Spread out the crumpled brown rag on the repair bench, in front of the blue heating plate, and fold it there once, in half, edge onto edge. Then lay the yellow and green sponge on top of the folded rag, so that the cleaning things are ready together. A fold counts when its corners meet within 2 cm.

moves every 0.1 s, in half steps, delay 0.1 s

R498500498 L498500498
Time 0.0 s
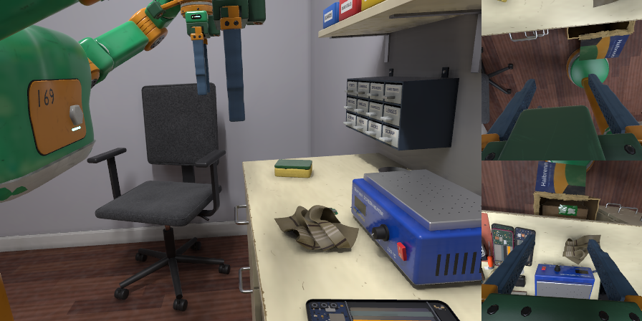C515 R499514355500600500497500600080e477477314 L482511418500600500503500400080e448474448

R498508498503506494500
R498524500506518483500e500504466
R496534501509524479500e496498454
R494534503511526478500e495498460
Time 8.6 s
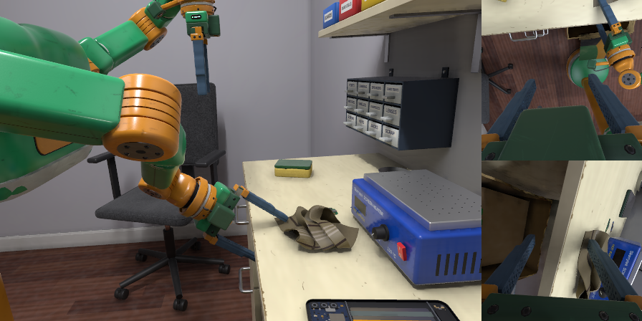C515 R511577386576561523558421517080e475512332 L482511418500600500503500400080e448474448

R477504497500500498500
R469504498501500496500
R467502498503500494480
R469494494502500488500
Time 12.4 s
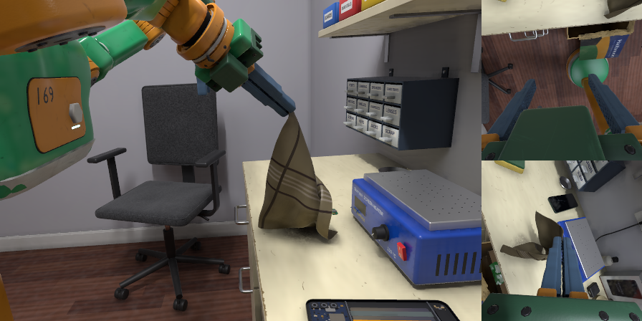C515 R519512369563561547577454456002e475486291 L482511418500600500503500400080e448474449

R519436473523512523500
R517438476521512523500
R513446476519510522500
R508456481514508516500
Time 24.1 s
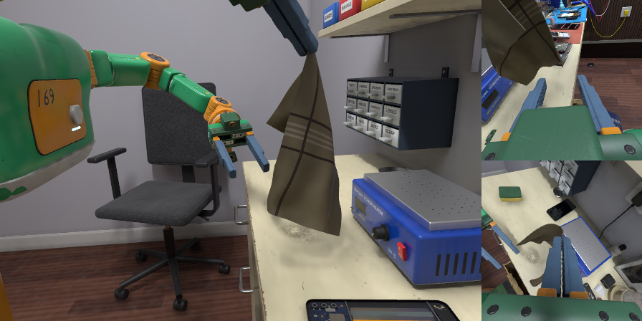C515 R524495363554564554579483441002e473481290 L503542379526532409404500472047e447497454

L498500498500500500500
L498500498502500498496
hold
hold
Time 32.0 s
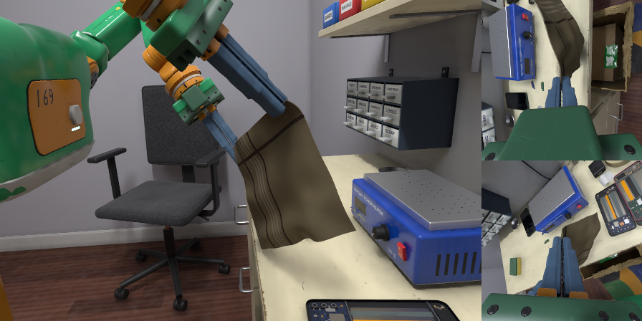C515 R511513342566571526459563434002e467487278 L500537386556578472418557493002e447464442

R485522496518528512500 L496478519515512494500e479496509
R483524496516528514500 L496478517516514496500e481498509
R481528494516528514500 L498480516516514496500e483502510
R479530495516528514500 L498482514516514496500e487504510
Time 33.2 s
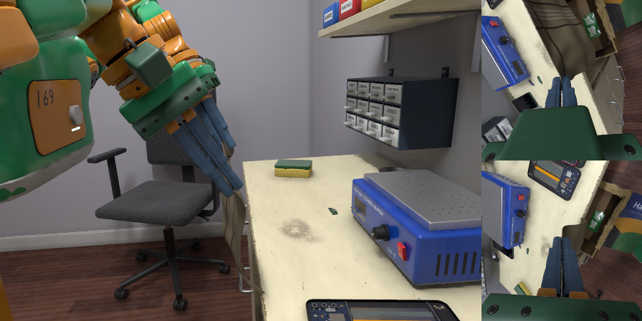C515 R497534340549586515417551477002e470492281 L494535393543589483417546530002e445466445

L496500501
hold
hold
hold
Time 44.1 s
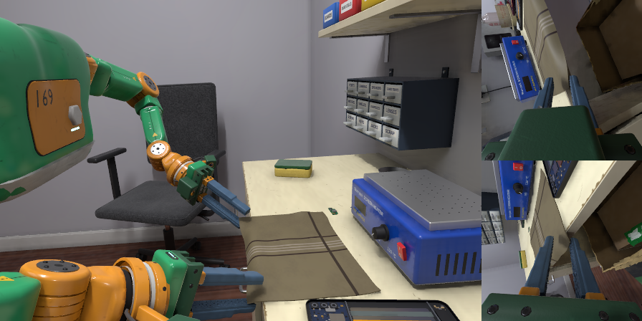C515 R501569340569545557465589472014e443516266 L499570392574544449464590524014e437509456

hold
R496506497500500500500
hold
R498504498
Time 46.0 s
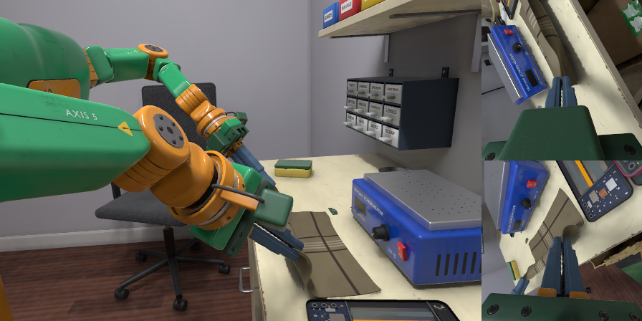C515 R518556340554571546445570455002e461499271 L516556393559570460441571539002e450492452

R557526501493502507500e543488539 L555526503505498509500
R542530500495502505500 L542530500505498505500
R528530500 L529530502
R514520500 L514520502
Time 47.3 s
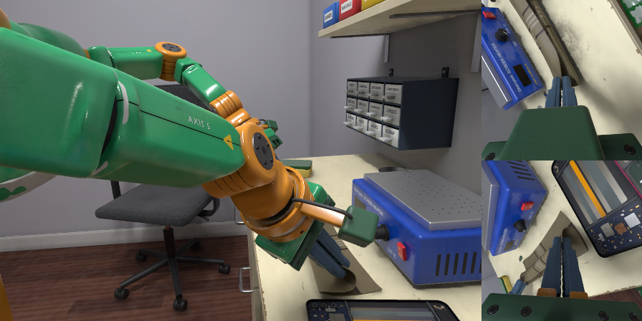C515 R529563341551575543442566452002e469498279 L527563393556574463438567541002e460493445

R496500503 L494500501
R495498505 L488502502
R495498505498502500500 L486502502
R495498505 L488502502
L492500501
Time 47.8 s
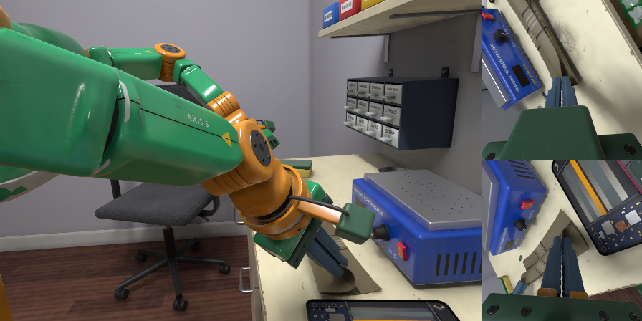C515 R529563342551575542442566452002e469498279 L525563394556574463438567541002e458493447

hold
R498500500
hold
R498498500500500500523 L498498500500502500523
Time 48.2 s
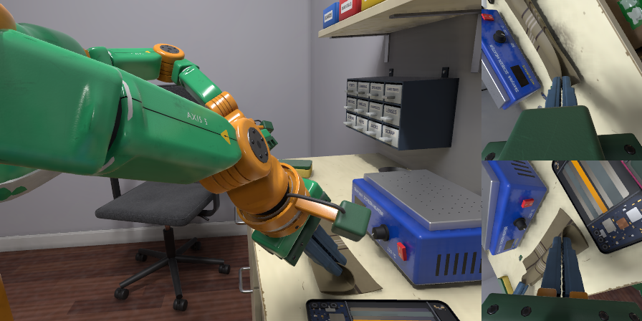C515 R529563342551575542442566452002e469498279 L524563394556574463438567541002e458493447

R504490501500500498500 L504492499
R512484502502498498526 L510488501498500502528e507494493
R514486502 L516488500e507496493
R514494500 L520494499e511500491
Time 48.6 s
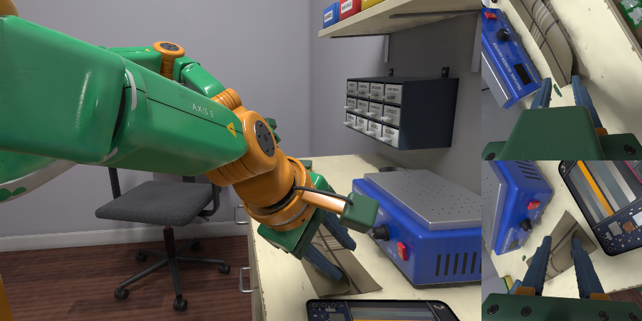C515 R531560342551575543443567452030e469497280 L527561394555575462437567540030e459492446

R514498500 L520500501e511504491
R514502500 L518502502e511508491
R514502500 L518502500e513506488
R512502500 L518502502e516500484
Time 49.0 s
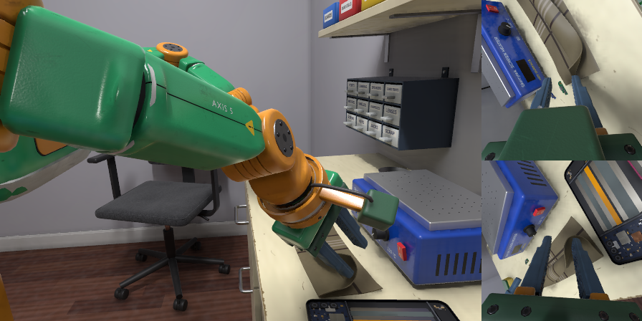C515 R535561342551575543443567452030e471497283 L531562395554575462437566541030e461493444

R512502500 L518500502e516500484
R514500500 L518500502
R516500500 L520500501
R516498500 L520498501
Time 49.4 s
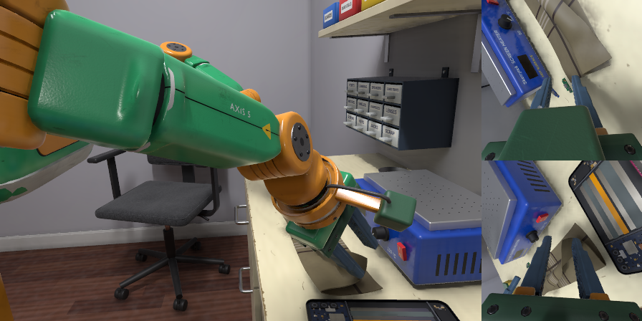C515 R538561343551575543443567452030e473497285 L536562395555575462437566541030e464493441

R510498501 L512498498
L502498500
hold
R496498499
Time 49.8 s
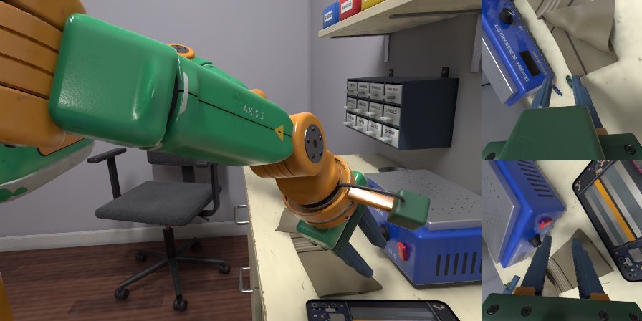C515 R540561343551574543443567452030e473498286 L538562395555575462437566541030e465494440

hold
hold
R496500501
L496498497
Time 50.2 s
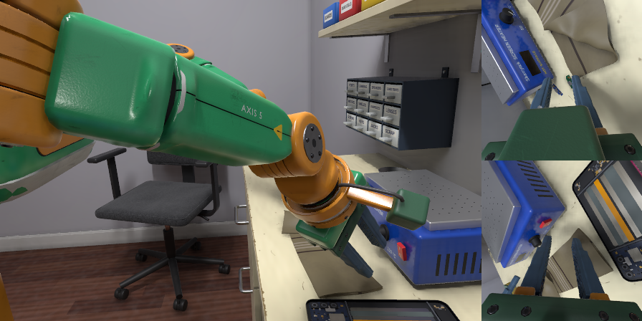C515 R540561343551574543443567452030e473497286 L538562395555575462437567540030e465494440

hold
L496500499
hold
hold
R490472501500502498500 L490470503496490499504e488492514
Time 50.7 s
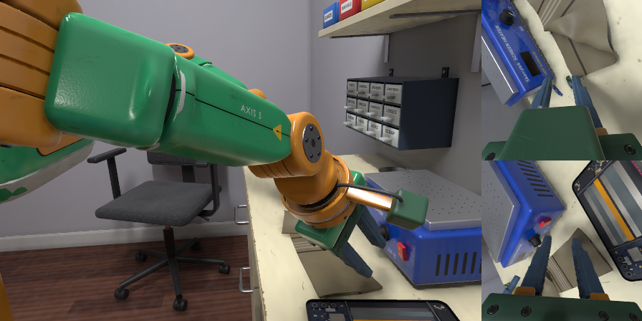C515 R540561343551574543443567452030e473497286 L538562395555575462437567541030e465494440

R482450500501504496500 L483446510490480497508
R474464501503502496500 L478452519484474498500
R473488508503500496500 L477472523482470502504
R474498514 L480482529480470505500
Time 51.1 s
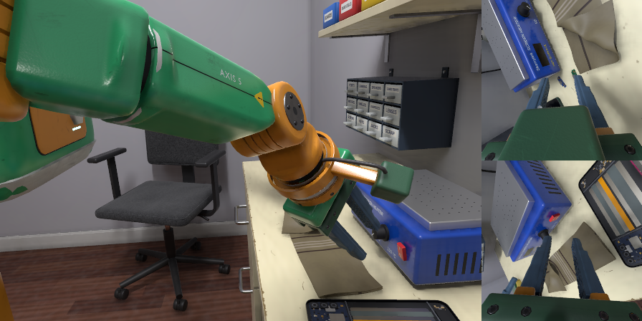C515 R536554343554572543444569454030e470494281 L535553398561571465433570524042e458491447

R472502518504500497503 L480488535480470505504
R469502522503500496500 L477490539481470507500
R467500526503500496495 L475490540481472509504
R467500528503498496500 L477492543479472511500
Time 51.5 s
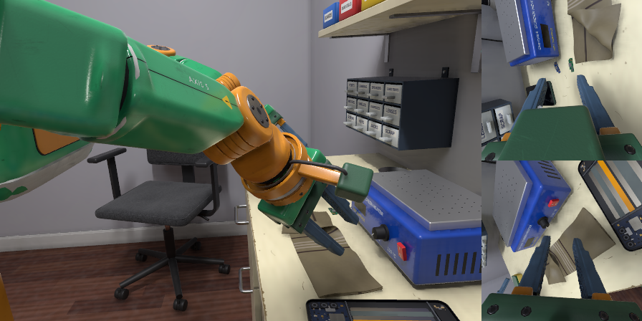C515 R530554347556570544446572456033e469497280 L530550406566569469427569498050e449493453

R470500530504498497500 L480494547479472511504
R472500530504500497500 L482496547481474511500
R473502528503500496500 L484496548481474511503
R473500528505500495500 L486496550479472509500
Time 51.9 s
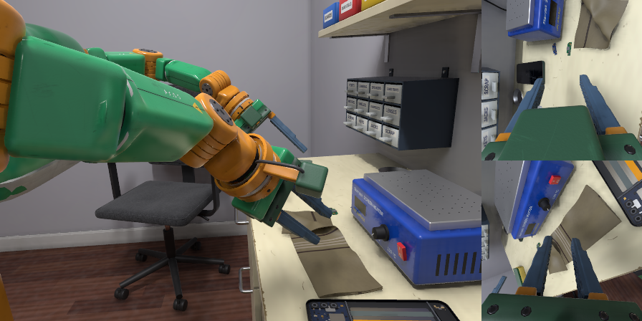C515 R524554354558567546448574458028e470501281 L526549416566569472425560472057e441494456

R473500526 L490498548479472509504
R475502523504498497500 L494500545481472509500
R479502521503498496503 L496500545481472507503
R479504521503500496500 L498500549481472507500
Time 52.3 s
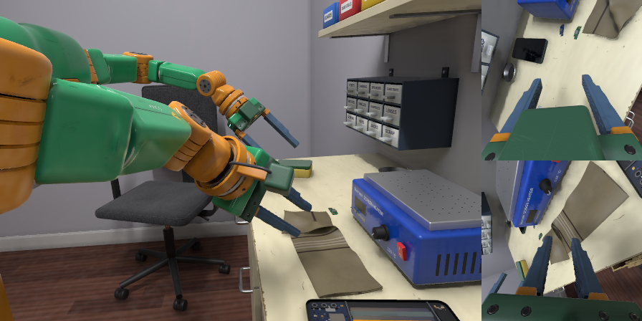C515 R519554360560564548450577460028e470505283 L525548427568569475431549447064e436495458

R478506519504500497500 L498502547480472505504
R478508519504498497500 L498504547480472505500
R478510517503500496496 L498502549478472505503
R480510517 L500504546478472505500
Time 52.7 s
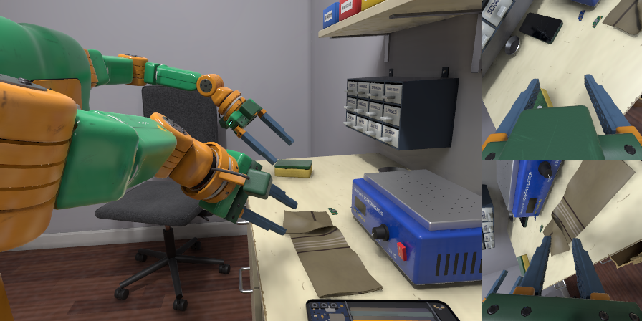C515 R514556364562561550452579461031e471509285 L524549438570568479442536427071e433496459

R482510516502500498500 L500506546478472505503
R482512516504498497500e504512514 L498508549480472505500
R480514517504498497500 L499508551480472505503
R480514517501500496500 L501508550478472505500
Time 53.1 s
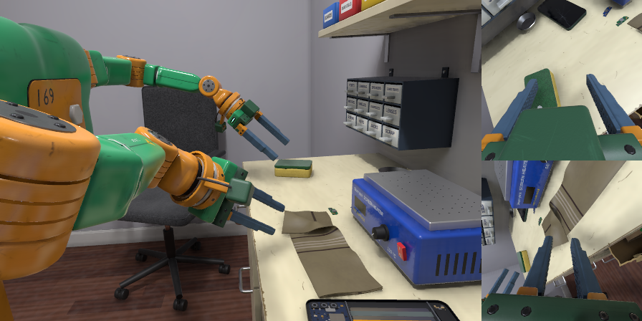C515 R510558368563559551454581463027e471513288 L525551449571568482459520411077e432497459

R482514514501500496500 L501510550478472503503
R484514514 L501512550480472503500
R487514512502500498500 L500512546482474502500
R491508507 L499508526490484501500
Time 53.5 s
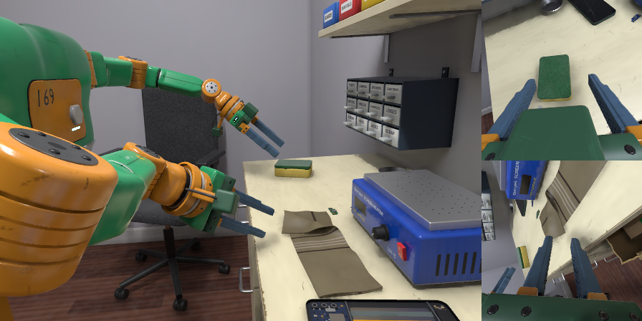C515 R507562372564557551456582464027e471518292 L525553460573567485478503403080e433498458

L499502508
hold
hold
hold
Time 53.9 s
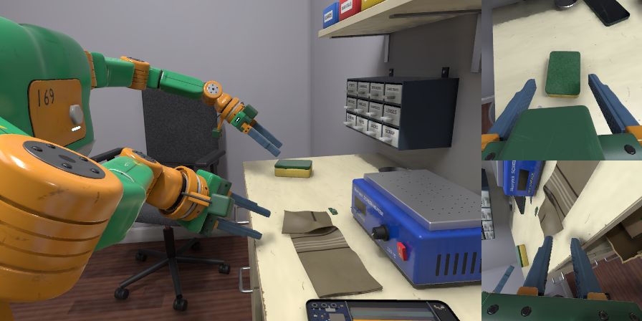C515 R506562373565556551457583464027e471518292 L525554463573567487482500402080e434498458

hold
R500500498
R499500496
hold
hold
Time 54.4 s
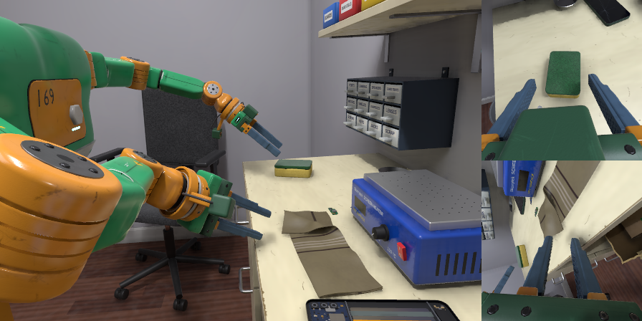C515 R507562372565556551457583464027e471518292 L525554463573567487482500402080e434498458

hold
R521488493504490497509
R543476490507480495522
R553472487507474495500
R555472489507472493512
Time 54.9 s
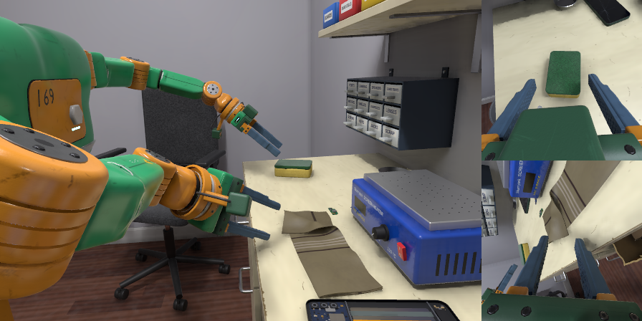C515 R513559371560553560462585463049e471512286 L525554463574567487482500402080e434498458

R552480495509474493500
R546490500507478495510
R543494504507478495500
R539496505507478495509
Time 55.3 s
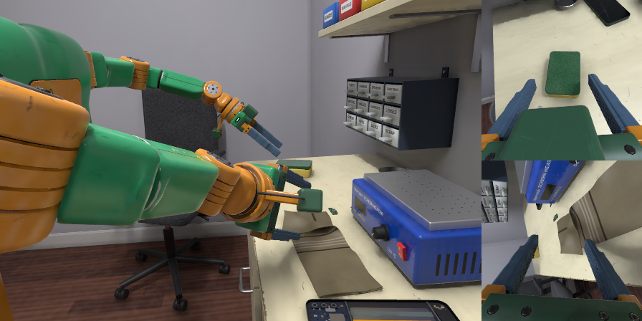C515 R524556371549547573473588461071e473506287 L525554463573567487482500402080e434498458

R537500505505480495500
R531502508503484496500
R517502506502492498500
hold
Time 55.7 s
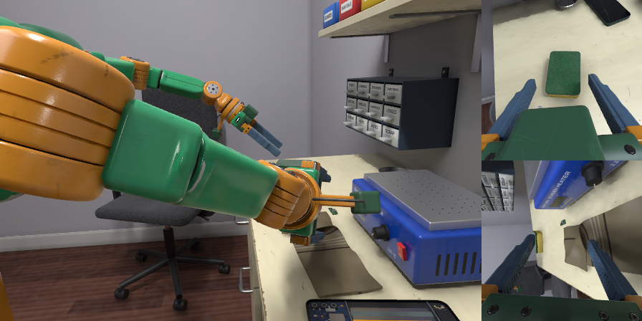C515 R532556373539543581481590462080e476506293 L525554463573567487482501402080e434498458

hold
hold
R503506504500500498500
R508510511
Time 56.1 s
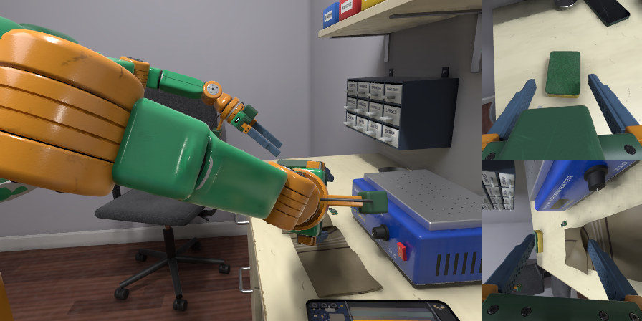C515 R533556373539543581481590462080e476506294 L525554463574567487482500402080e434498458

R508506515
R502500518
R500500518
R500498516
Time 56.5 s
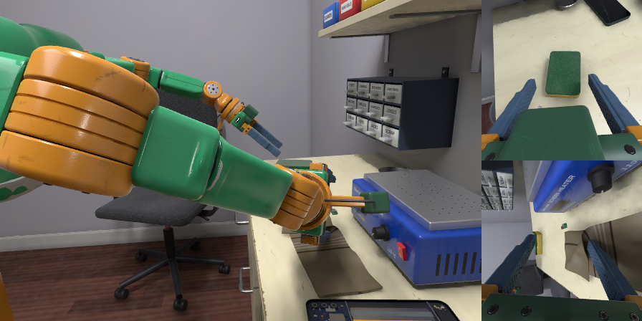C515 R534557377539543581482590461080e477508298 L525554463573567487482500402080e434498458

R498498516502502500500
R498498516502504500500
hold
hold
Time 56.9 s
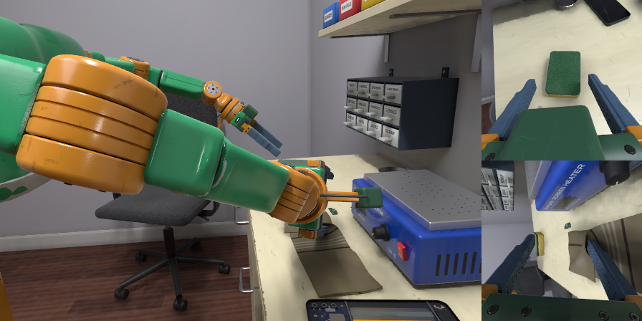C515 R534557381541542581481591462080e478508300 L525554463573567487482500402080e434498458

R498498498
hold
R496498501
R493494505500502500500
R491490511498504500500
